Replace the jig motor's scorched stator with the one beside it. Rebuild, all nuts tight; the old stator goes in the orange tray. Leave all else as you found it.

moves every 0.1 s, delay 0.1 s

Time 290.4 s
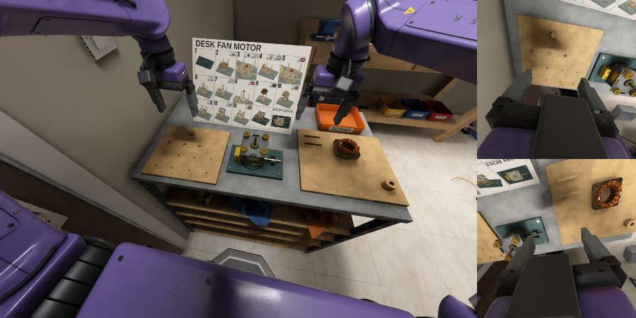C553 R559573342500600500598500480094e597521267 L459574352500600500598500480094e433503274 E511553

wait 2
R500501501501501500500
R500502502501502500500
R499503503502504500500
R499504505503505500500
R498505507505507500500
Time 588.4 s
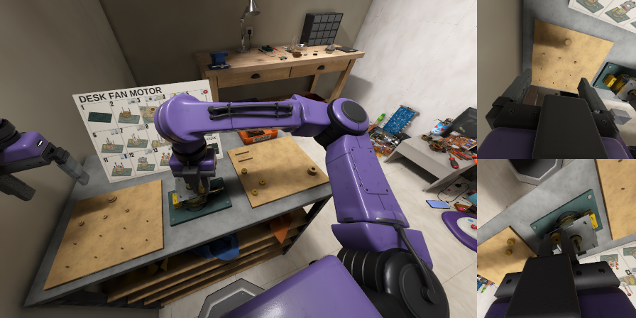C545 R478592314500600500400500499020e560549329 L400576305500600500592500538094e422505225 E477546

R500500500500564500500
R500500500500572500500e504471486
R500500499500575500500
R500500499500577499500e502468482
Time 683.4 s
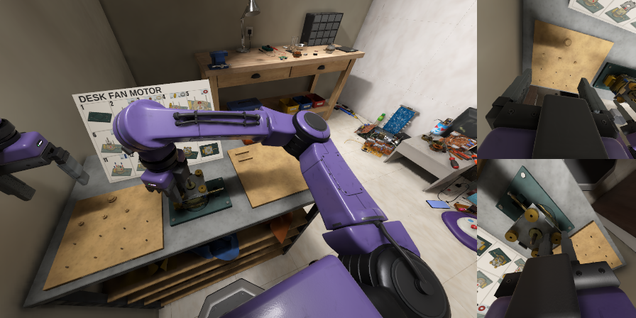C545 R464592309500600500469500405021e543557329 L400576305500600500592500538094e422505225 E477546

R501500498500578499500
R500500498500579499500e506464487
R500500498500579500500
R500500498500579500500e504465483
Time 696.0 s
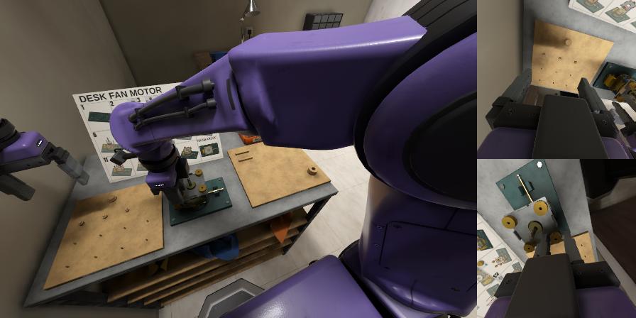C545 R464592309500600500518500402031e532506272 L400576305500600500592500538094e422505226 E477546

R500501500500428500500e522508549
R500500500500426500500
R500499501500425500500e521515551
R500499501500425500500
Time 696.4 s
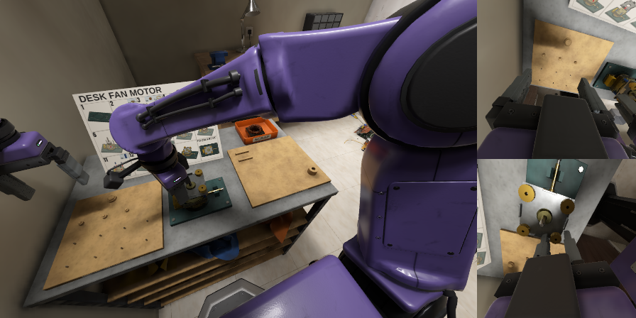C545 R464592309501600500573500432031e539508285 L400576305500600500592500538094e422505225 E477546

R500499501500425500500
R500500501500425500500e512522541
R500500500500424500500
R500500500499424500500
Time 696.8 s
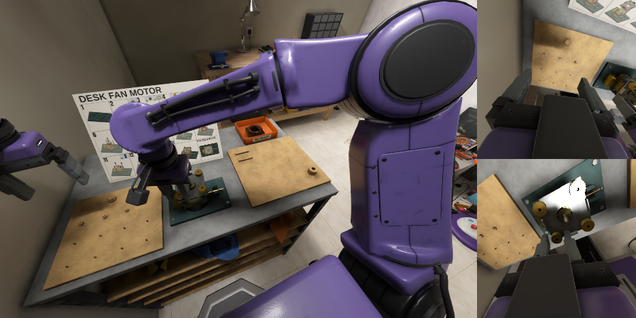C545 R464592309500600500600500507031e543513298 L400576305500600500592500538094e422505225 E477546

R500500500500424500500
R500500500500425500500
R500500500500425500500e504528529
R500500500500425500500
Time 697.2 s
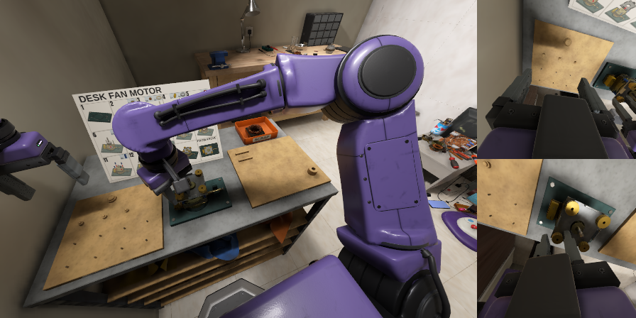C545 R464592309500600500554500584031e546521309 L400576305500600500592500538094e422505225 E477546

R500500501500425500500e501533528
R500500501500425500500
R500500500500425500500e499533523
R500500500500425500500
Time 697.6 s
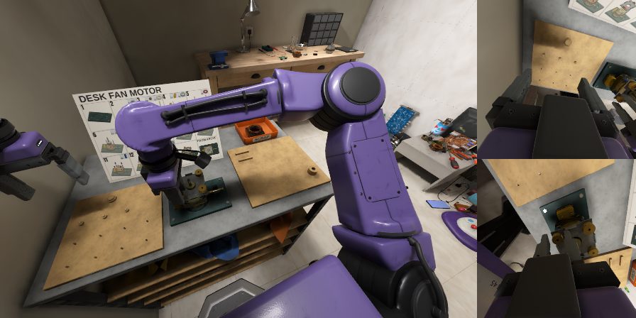C545 R464592309500600500485500599031e547531318 L400576305500600500592500538094e422505225 E477546

R500500500500424500500e496535520
R500500500500424500500
R500500500500428500500e494533515
R500500501500448500500
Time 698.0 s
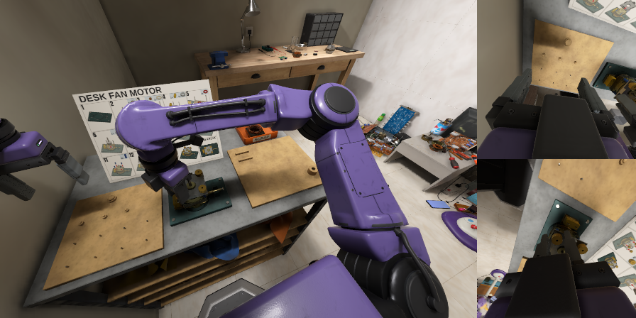C545 R464592309500600500412500547031e546541324 L400576305500600500592500538094e422505225 E477546

R500500500500470500500
R500500500
hold
hold
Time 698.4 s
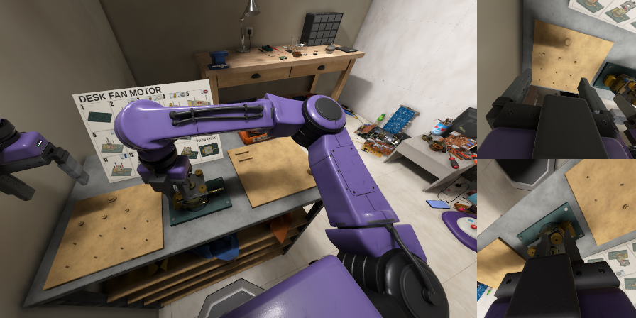C545 R464592309500600500400500504031e545547327 L400576305500600500592500538094e422505225 E477546

hold
R500500500500500500470
hold
hold
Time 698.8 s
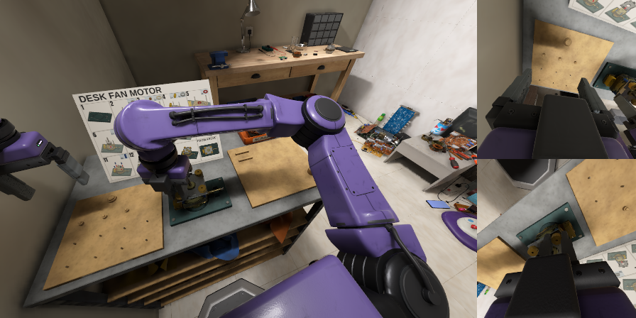C545 R464592309500600500400500503021e545547327 L400576305500600500592500538094e422505225 E477546

hold
R500500500500504500500
R500500500500523500500e501490496
R500500500500545500500
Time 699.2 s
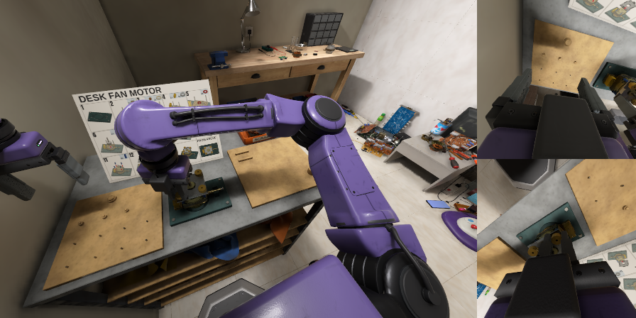C545 R464592309500600500400500503020e545547327 L400576305500600500592500538094e422505225 E477546

R500500500500563500500e503472487
R500500500500572499500
R500500500500575499500e502467482
R500500499500576499500
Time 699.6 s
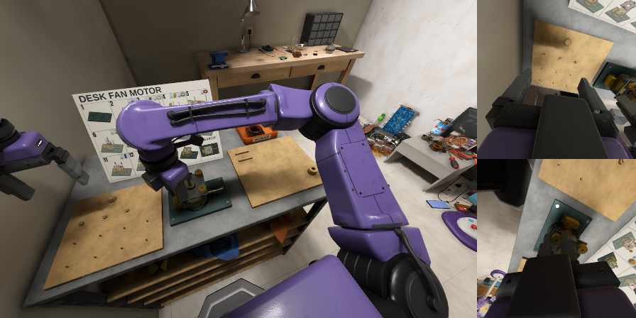C545 R464592309500600500417500556020e547540324 L400576305500600500592500538094e422505225 E477546

R500500499500576500500e500468478
R500500499500576500500
R500500499500576500500e498470474
R500500499500576500500
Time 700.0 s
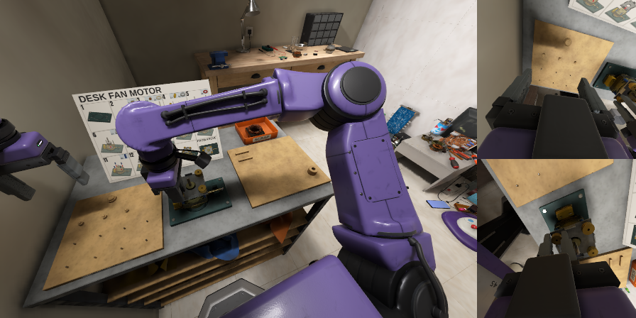C545 R464592309500600500496500600020e547529317 L400576305500600500592500538094e422505225 E477546

R500500499500576499500e495471470
R500500499500576499500
R500500498500576500500e492473466
R500500498500577500500
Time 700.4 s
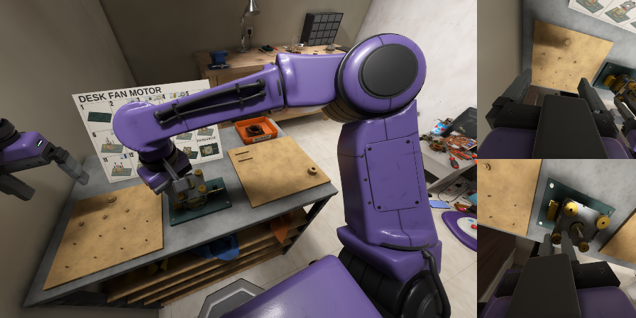C545 R464592309500600500563500578020e546520307 L400576305500600500592500539094e422505225 E477546

R500500498500577500500e490477462
R500500498500576500500
R500500498500576500500
R500500498500572500500e485485461
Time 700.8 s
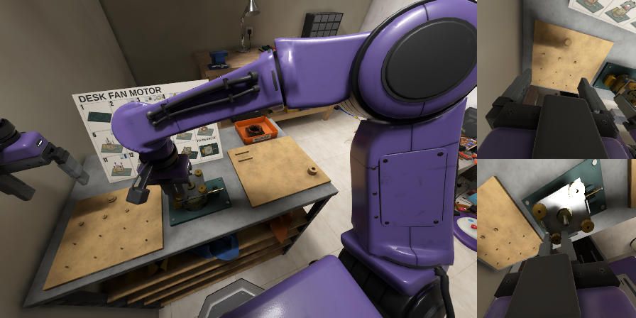C545 R464592309500600500600500496020e543512296 L400576305500600500592500538094e422505225 E477546

R500500498500554500500
hold
hold
hold
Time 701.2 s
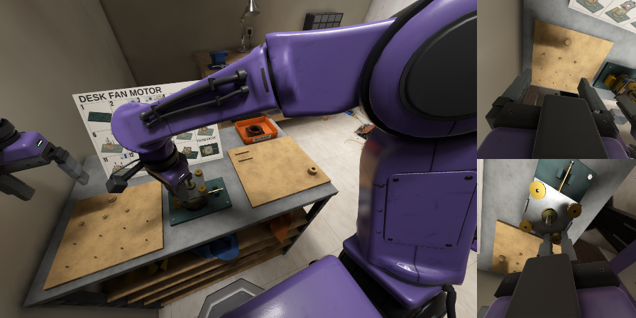C545 R464592309500600500584500445021e539508286 L400576305500600500592500539094e422505225 E477546

hold
hold
R499500498500506500500
R499500498500512500500
R499500498500516500500
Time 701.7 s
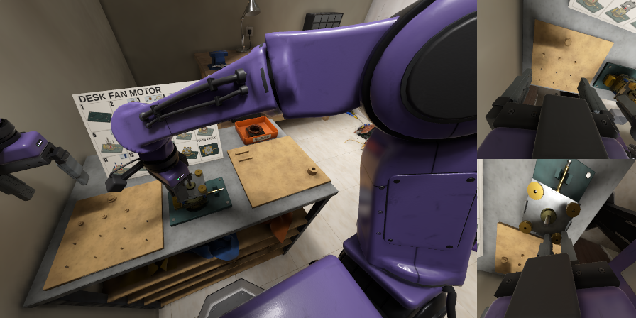C545 R464592309500600500582500442021e539508285 L400576305500600500592500538094e422505225 E477546

R499500499500518500500
R499500499500519500500
R500500499500518500500
R500500499500514500500
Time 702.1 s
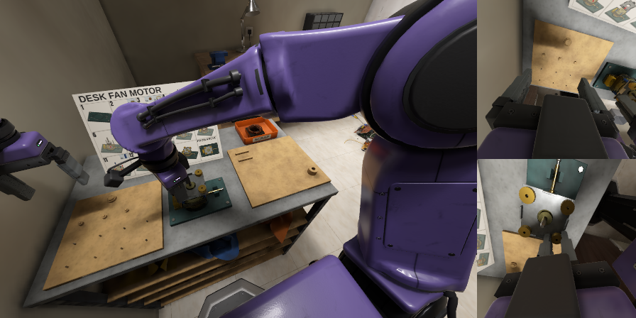C545 R464592309500600500570500428021e537507282 L400576305500600500592500538094e422505225 E477546

hold
hold
hold
hold
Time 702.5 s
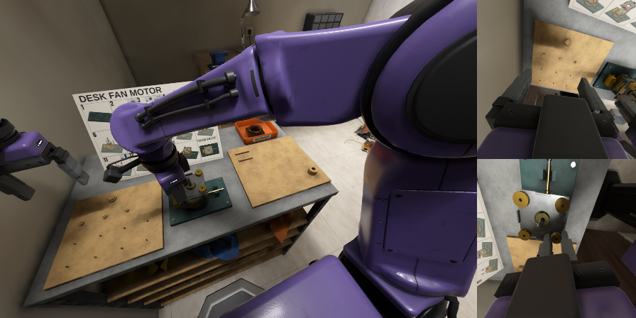C545 R464592309500600500561500421021e537507280 L400576305500600500592500538094e423505225 E477546

hold
R501500499500500500510
hold
hold
hold
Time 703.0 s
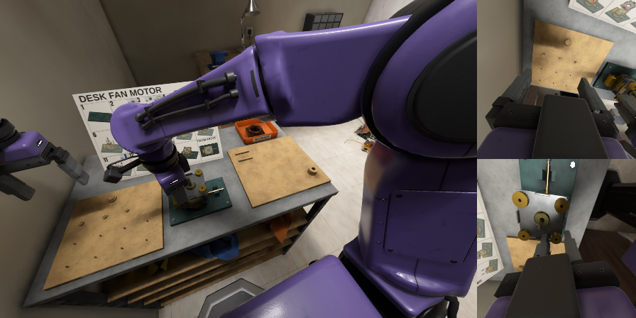C545 R464592309500600500561500421031e537507280 L400576305500600500592500538094e422505225 E477546

R500498500
R500487500
R500475501e507498500
R503468506
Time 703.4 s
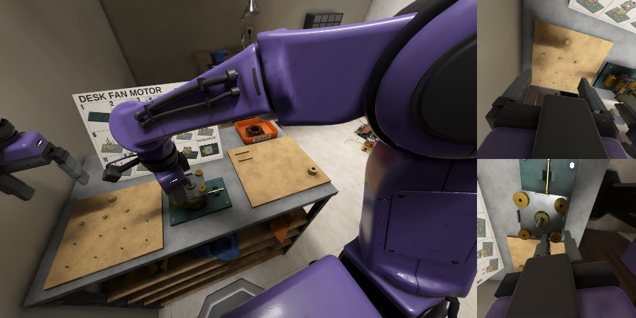C545 R464591309500600500561500421031e537507280 L400576305500600500592500538094e423505225 E477546

R505469510
R505478510
hold
hold
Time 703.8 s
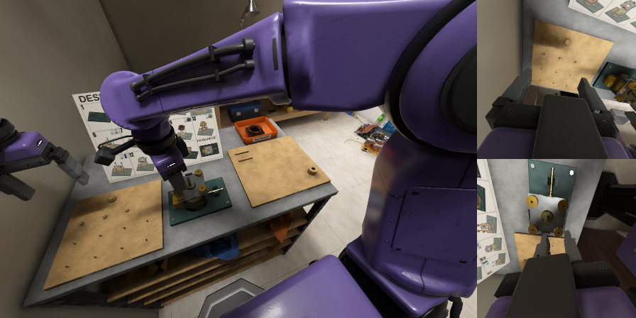C545 R465582311500600500561501421031e540506280 L400576305500600500592500538094e422505225 E477546

hold
hold
hold
R500486501500494499540
R502472500500486499540e509500507
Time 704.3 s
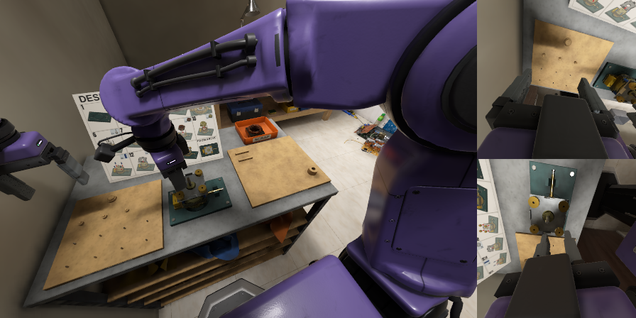C545 R465581312500600500561500421031e541506280 L400576305500600500592500538094e422505225 E477546

R510460498500474500540e524501520
R521458496499463500533e540506535
R538467494499453500500e556513546
R551480494500446500500e565517544
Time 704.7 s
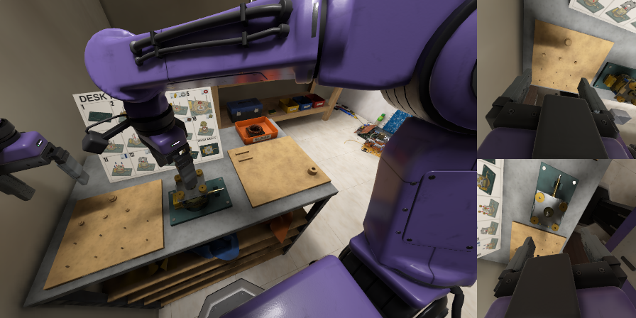C545 R469570311500600500581500441094e547506285 L400576305500600500592500538094e423505226 E477546

R560491492500443500500e569520537
R563496490500441500500e569523528
R565498489500441500500e567528522
R564500489500441499500e564532518
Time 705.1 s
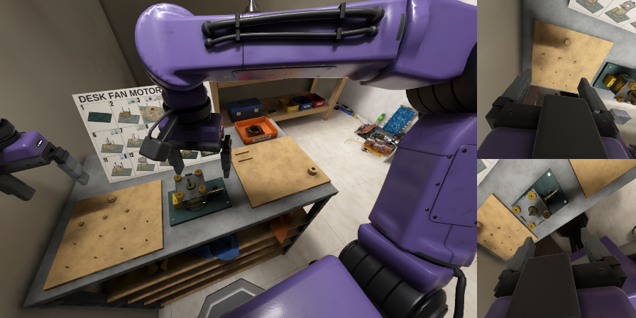C545 R484566308500600500600500490094e567512297 L400576305500600500592500538094e422505225 E477546

R561501490500445499500e558533513
R554501491500451499500e549531509
R538501493500466499500e533522505
hold
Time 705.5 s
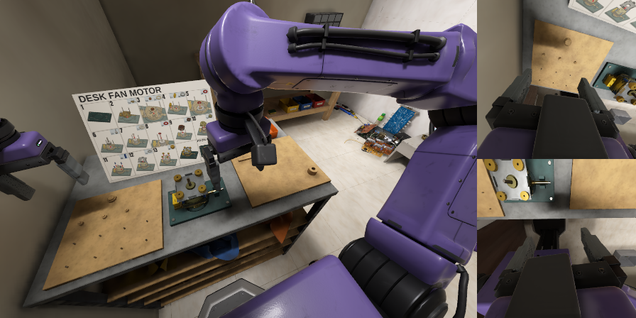C545 R505566305499600500584501554094e587522302 L400576305500600500592500538094e422505225 E477546

hold
hold
R500500499500499499500
R501500500
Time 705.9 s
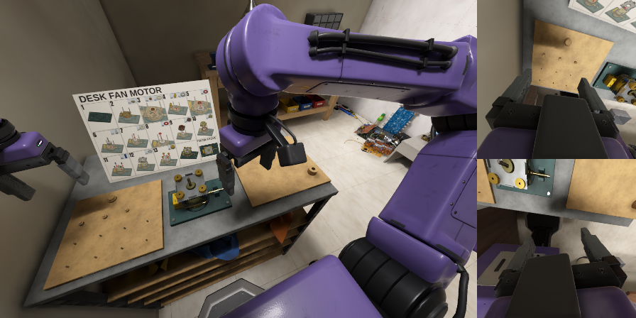C545 R508566304500600500578500563094e591525303 L400576305500600500592500538094e422505225 E477546

R501500500
hold
hold
hold
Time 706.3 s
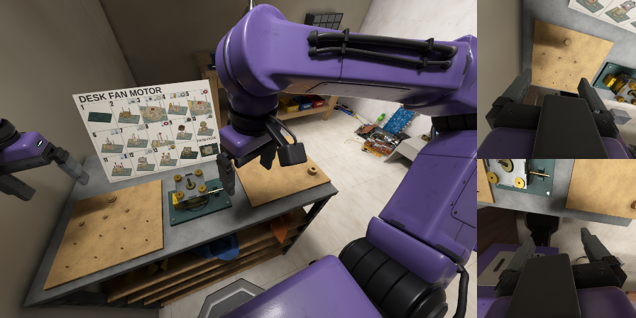C545 R509566304500600500578500563094e591525302 L400576305500600500592500538094e422505225 E477546

hold
hold
hold
hold
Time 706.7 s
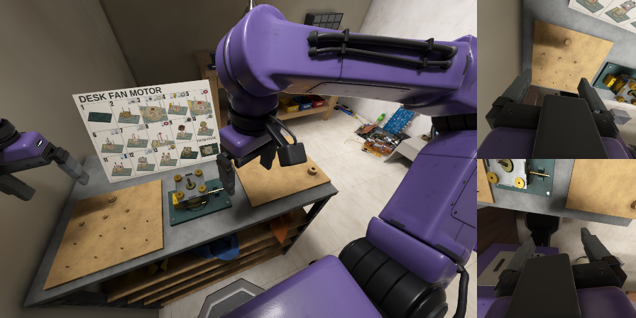C545 R509566304500600500578500563094e591525302 L400576305500600500592500538094e422505225 E477546

hold
hold
hold
hold
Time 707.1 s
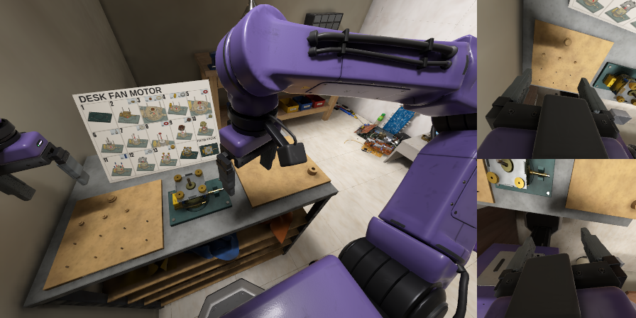C545 R509566304500600500578500563094e591525302 L400576305500600500592500538094e422505225 E477546

done
